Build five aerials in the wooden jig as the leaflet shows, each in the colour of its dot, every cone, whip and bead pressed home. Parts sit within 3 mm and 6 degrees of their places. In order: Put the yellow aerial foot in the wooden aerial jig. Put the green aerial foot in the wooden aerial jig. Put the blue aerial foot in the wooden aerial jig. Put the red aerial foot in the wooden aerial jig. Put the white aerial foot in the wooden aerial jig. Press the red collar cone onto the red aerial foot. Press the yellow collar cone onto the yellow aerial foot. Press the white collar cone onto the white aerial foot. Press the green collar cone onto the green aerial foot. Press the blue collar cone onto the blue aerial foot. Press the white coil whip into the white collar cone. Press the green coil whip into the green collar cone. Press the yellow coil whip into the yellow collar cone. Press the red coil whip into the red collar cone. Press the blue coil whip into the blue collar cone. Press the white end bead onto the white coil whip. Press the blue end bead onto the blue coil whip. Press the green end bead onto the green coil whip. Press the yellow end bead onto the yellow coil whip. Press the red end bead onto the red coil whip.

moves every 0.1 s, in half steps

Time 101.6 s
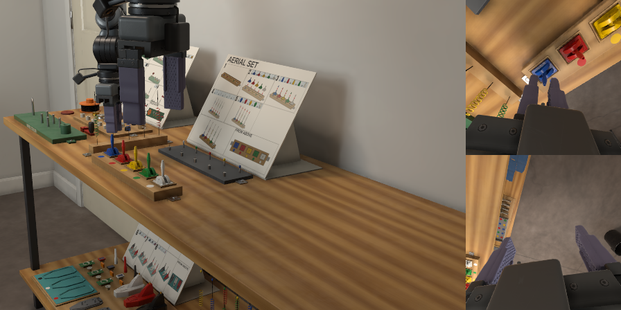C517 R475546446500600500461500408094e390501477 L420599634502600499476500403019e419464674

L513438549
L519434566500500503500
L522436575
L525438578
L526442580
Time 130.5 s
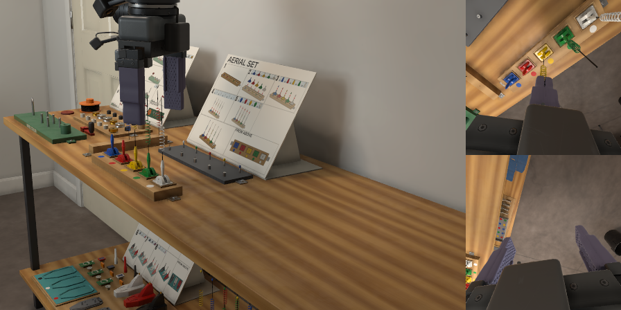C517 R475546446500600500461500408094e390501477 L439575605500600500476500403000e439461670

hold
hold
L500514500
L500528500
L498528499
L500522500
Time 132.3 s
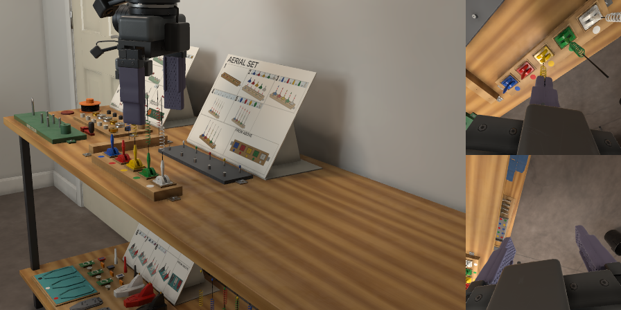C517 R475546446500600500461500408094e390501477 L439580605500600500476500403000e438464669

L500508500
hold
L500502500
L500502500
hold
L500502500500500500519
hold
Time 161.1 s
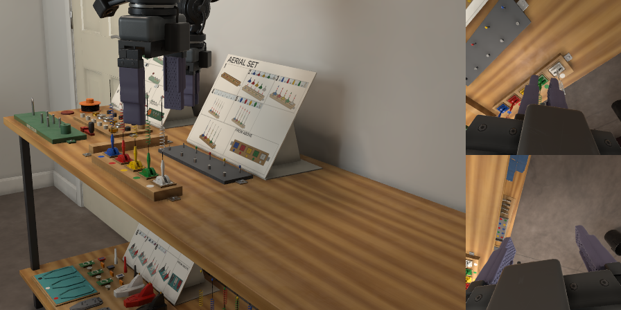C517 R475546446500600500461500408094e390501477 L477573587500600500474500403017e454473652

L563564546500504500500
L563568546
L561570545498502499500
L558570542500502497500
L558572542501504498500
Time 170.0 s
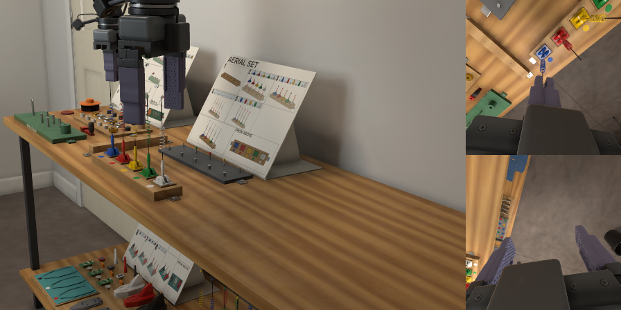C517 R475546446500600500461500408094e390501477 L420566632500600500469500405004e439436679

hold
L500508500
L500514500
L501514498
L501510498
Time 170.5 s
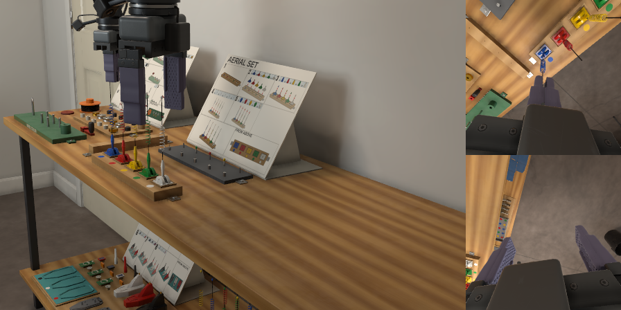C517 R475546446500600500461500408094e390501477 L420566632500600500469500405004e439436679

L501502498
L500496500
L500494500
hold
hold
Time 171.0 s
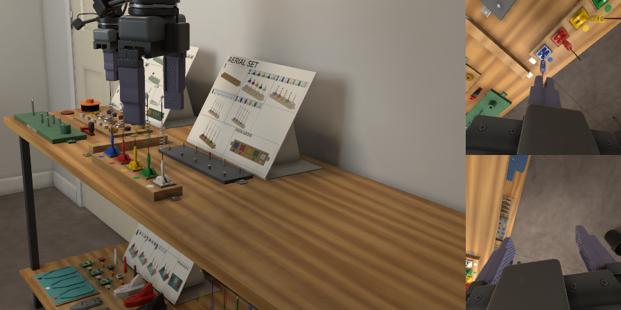C517 R475546446500600500461500408094e390501477 L420565632500600500469500405004e439435679

hold
hold
L500504500
L500508500
hold
hold
hold
L500502500500500500513
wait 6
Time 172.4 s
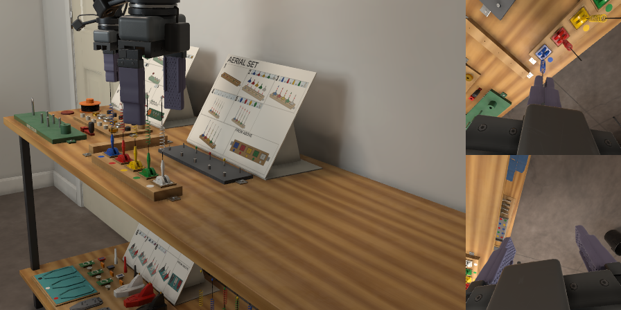C517 R475546446500600500461500408094e390501477 L420566632500600500469500405004e439436679

hold
hold
hold
L502498501
L509484504
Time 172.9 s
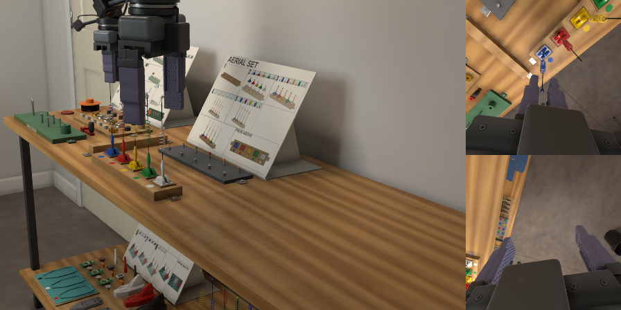C517 R475546446500600500461500408094e390501477 L420566632500600500469500405017e439436679

L522474506
L548496515500498500500
L570528523
L579550528500496500500
L579558528
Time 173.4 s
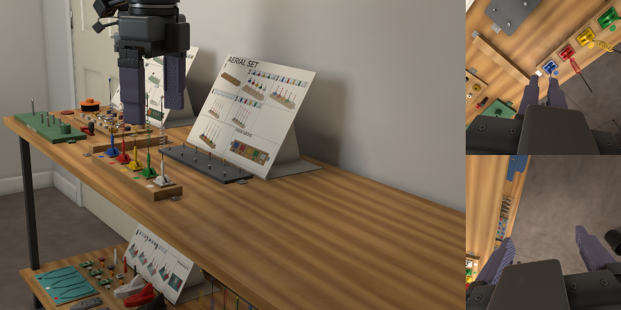C517 R475546446500600500461500408094e390501477 L434569637500600500471500404017e441434679

L579564528500498500500
L577566527500498500500
L576568525500496500500
L573568526
L571570525500498500500
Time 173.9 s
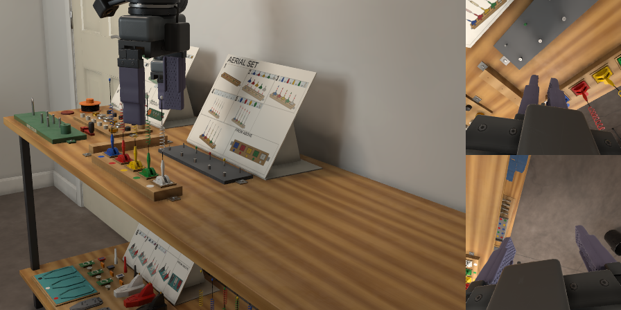C517 R475546446500600500461500408094e390501477 L456588645500600500473500404017e440450675

L571572525500498500500
L568574525502496501500
L565576523e516576445
L550570517501498498500
L535560513
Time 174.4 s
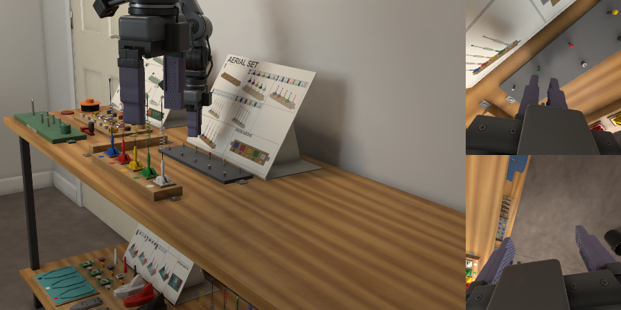C517 R475546446500600500461500408094e390501477 L473608650500600499476499403017e443471662

L517550510
L506538505
L500520503
L499506502
hold
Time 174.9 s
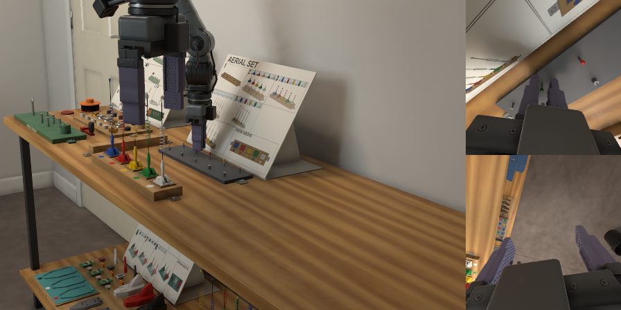C517 R475546446500600500461500408094e390501477 L475617652500600500476500403017e443479654

hold
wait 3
L500500500500500500483
hold
hold
hold
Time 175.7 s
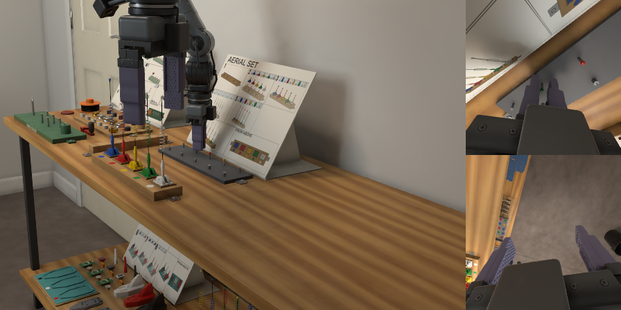C517 R475546446500600500461500408094e390501477 L476617652500600500476500403009e443479654

hold
hold
L498488496
L497464488
L490444470
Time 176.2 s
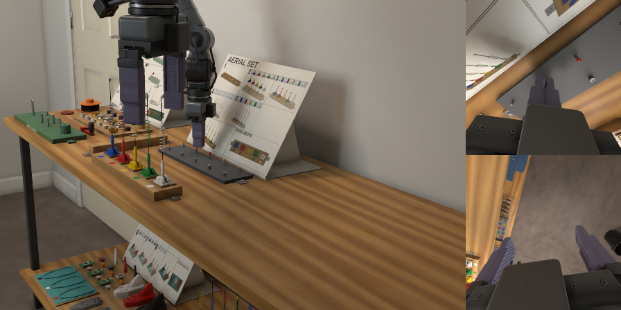C517 R475546446500600500461500408094e390501477 L475613650500600500476500403004e443476658

L481434454
L476434438
L475434432
L475434430
L473436428
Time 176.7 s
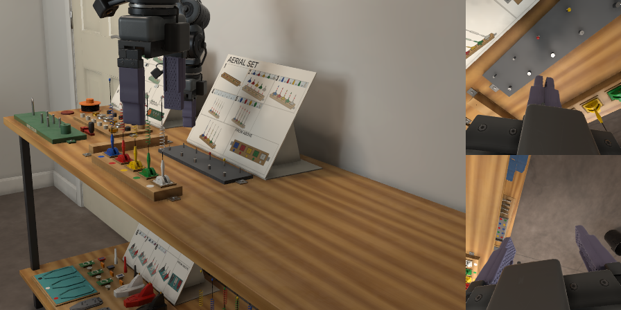C517 R475546446500600500461500408094e390501477 L469595634500600500476500403004e443462668

L473438428e510474510
L473440428e511480505
L474440427e509488501
L471442424
L473442426
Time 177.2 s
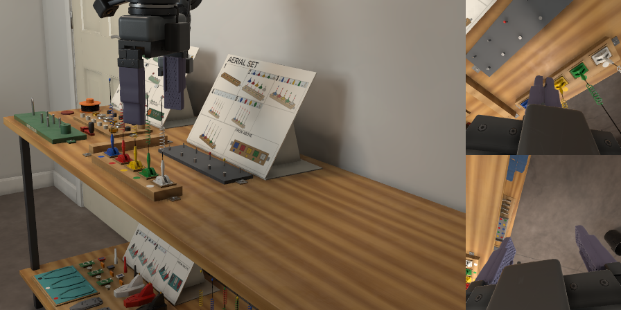C517 R475546446500600500461500408094e390501477 L461578614500600500476500403004e445457669

L474444424
L472446423
L472450423
L477462434
L482482450
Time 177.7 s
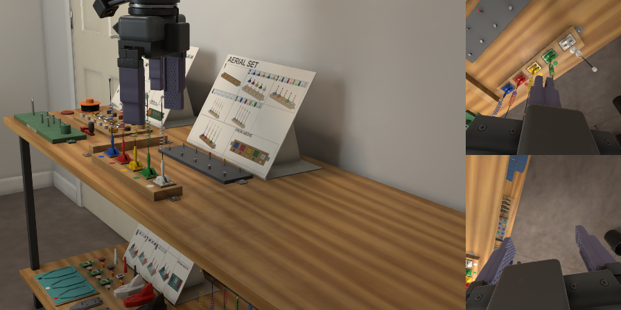C517 R475546446500600500461500408094e390501477 L454563594500600500476500403004e447464664

L488496469
L494500488
L498500499
hold
hold
hold
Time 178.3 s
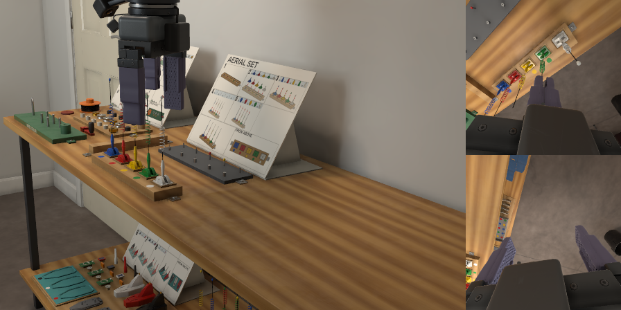C517 R475546446500600500461500408094e390501477 L453563590500600500476500403004e448468661

L500500500
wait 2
L494504501
L490506503
L492506504
L499506502
L500506500
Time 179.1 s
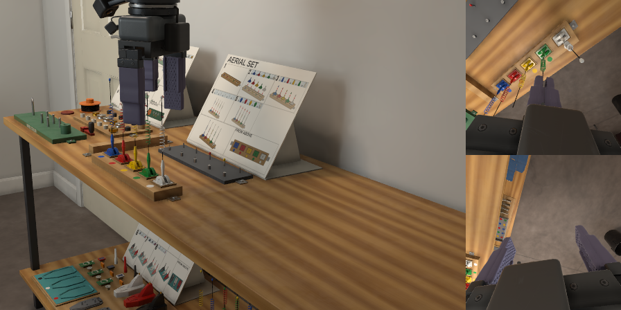C517 R475546446500600500461500408094e390501477 L451564590500600500476500403004e447468661

L498504499
L500506500
L500508500
hold
hold
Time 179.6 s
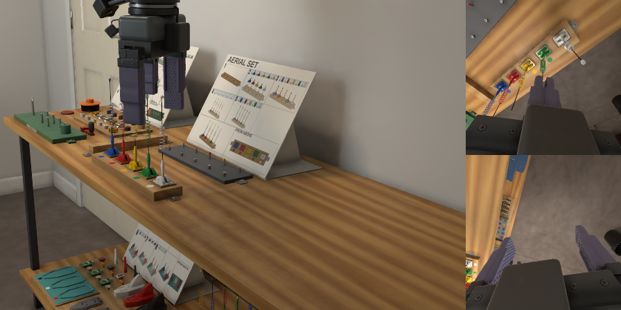C517 R475546446500600500461500408094e390501477 L451566590500600500476500403004e447469661

hold
L500508500
L500514500
L500514500
L499512502
L497504500
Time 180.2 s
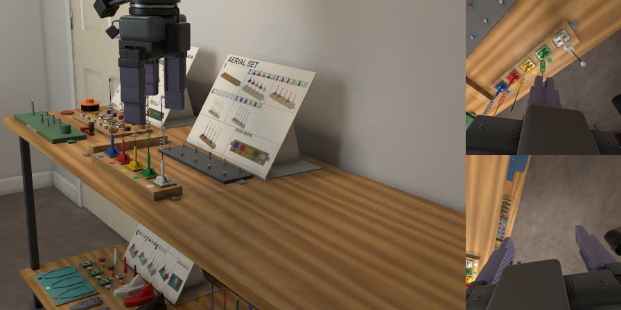C517 R475546446500600500461500408094e390501477 L452566590500600500476500403004e447469661

L497496500
L500494500
L500496500
hold
hold
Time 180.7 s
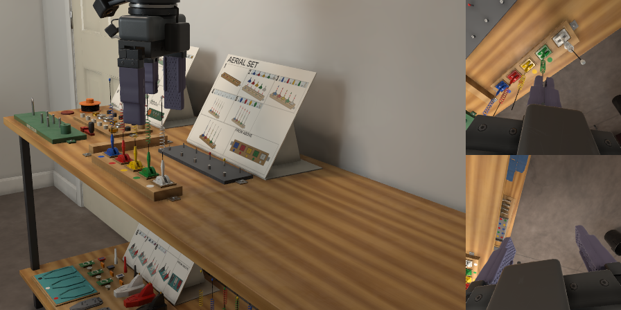C517 R475546446500600500461500408094e390501477 L451566590500600500476500403004e447469661

hold
L500504500
L500508500
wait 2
L500502500500500500513
hold
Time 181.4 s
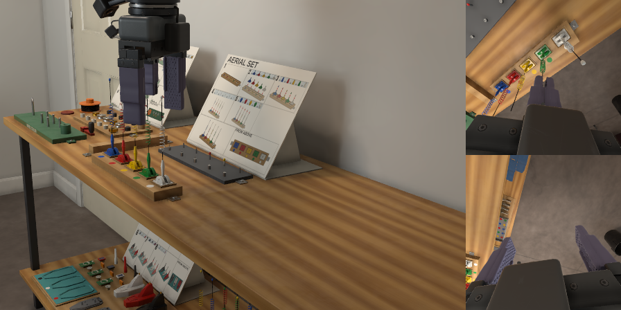C517 R475546446500600500461500408094e390501477 L451566590500600500476500403004e447469661

hold
hold
hold
hold
L502498501
L508484506
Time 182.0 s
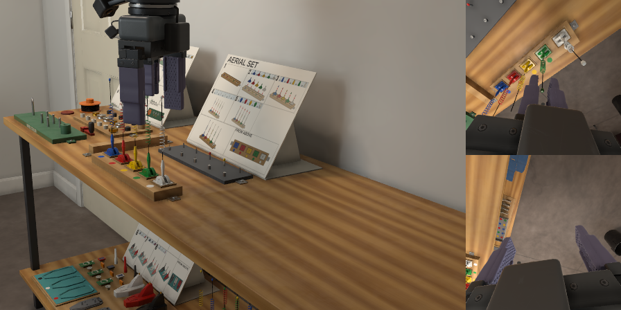C517 R475546446500600500461500408094e390501477 L451566590500600500476500403017e447469661

L518474513
L539496528
L555528543
L563550549
L566558548
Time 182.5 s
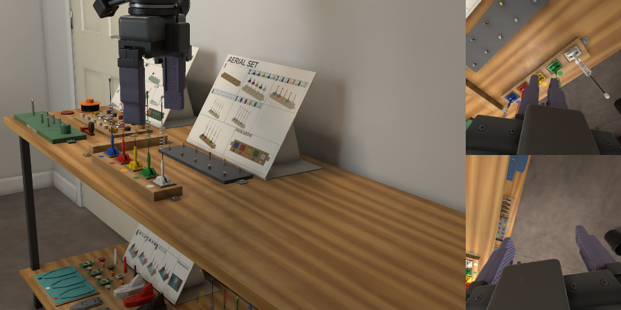C517 R475546446500600500461500408094e390501477 L465571600500600500476500403017e448464664

L565564547e508504493
L563566546
L561568545
L559570545
L558570542
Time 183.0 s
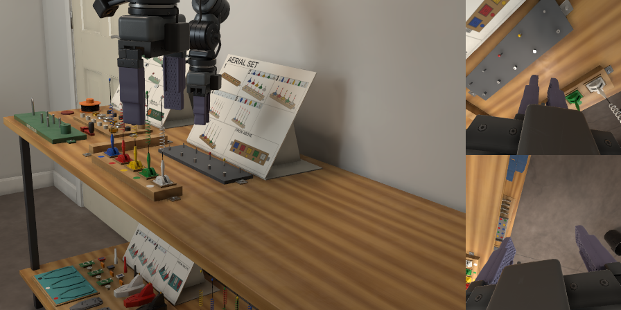C517 R475546446500600500461500408094e390501477 L482590613500600500476500403017e449469659

L559572541
L555574540
L552574538
L541570532
L528562523
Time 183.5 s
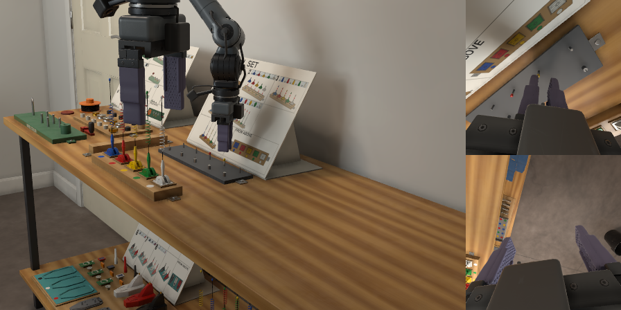C517 R475546446500600500461500408094e390501477 L495610622500600499476499403017e453481644

L513548512
L505536504
L500520503
hold
hold
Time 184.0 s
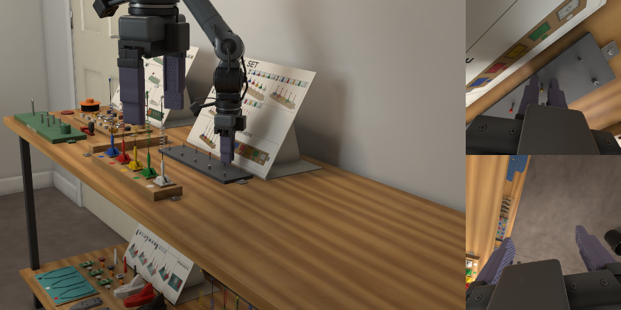C517 R475546446500600500461500408094e390501477 L496617623500600500476500403017e454486634

hold
hold
hold
L500500500
hold
hold
L500500500500500500483
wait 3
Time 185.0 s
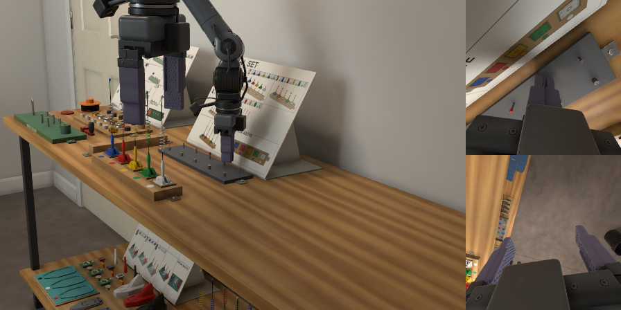C517 R475546446500600500461500408094e390501477 L496617623500600500476500403004e454486634

hold
hold
L497486498
L488462496
L471442489
L450428483e482448586
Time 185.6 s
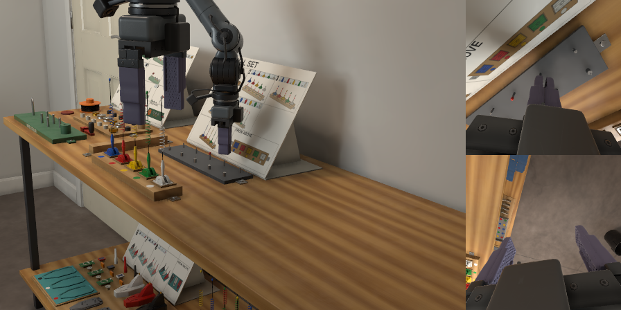C517 R475546446500600500461500408094e390501477 L493609622500600500476500403004e452481645

L436424478
L430426477
L427428474
L428428473
L428430473
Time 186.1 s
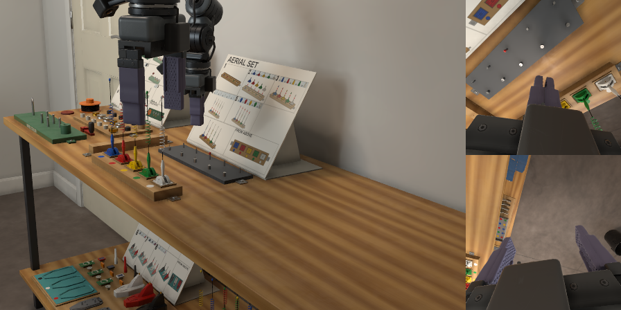C517 R475546446500600500461500408094e390501477 L475588616501600500476500403004e446466663

L427432474
L424434475
L423434473
L422436471
L421440472
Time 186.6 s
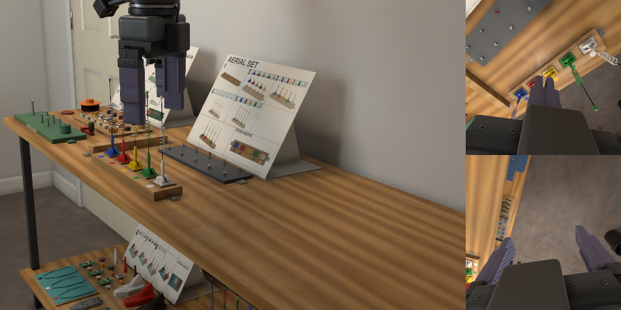C517 R475546446500600500461500408094e390501477 L454569608501600500476500403004e444456671

L430454477
L447476481
L466492485
L485498494
hold
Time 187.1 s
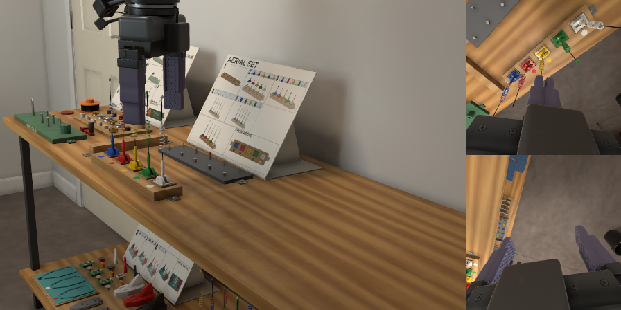C517 R475546446500600500461500408094e390501477 L442563604500600500476500403004e443455672

hold
hold
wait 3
L494504501
L490506503
L492506501
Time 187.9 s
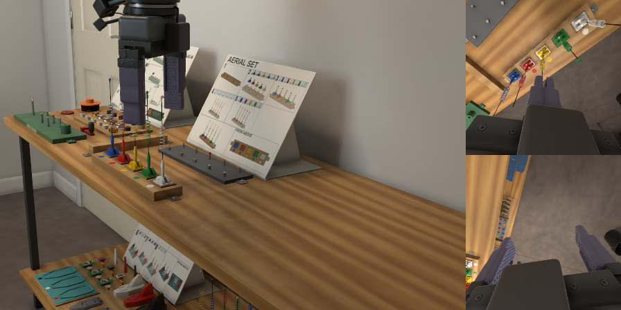C517 R475546446500600500461500408094e390501477 L441563604500600500476500403004e442455672

L496506502
L500506500
L500506500
L500506500
L498506499
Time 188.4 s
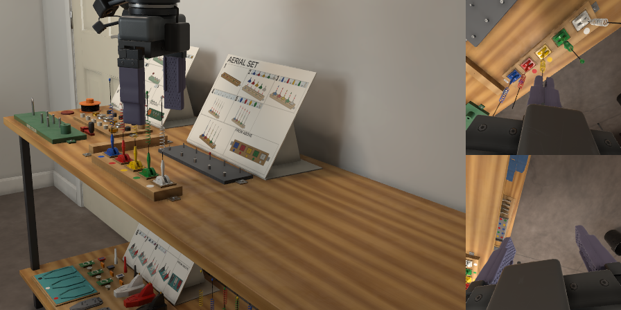C517 R475546446500600500461500408094e390501477 L441565604500600500476500403004e442456672

L500504500
hold
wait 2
L498500499
L498496499
L500494500
